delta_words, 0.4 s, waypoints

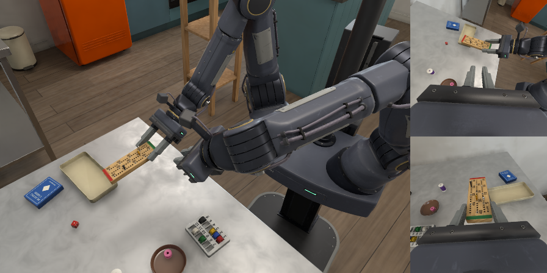R -170 646 611, -66 51 -55, -64 2 77, 55. L -46 496 447, -53 68 51, 57 -15 81, 15. Camera 799, 0 69 72, 100 0 0

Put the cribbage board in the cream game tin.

R left 38 down 11 near 4 cw 17 tipleft 2 close 10 L right 49 up 53 near 44 tipaway 0
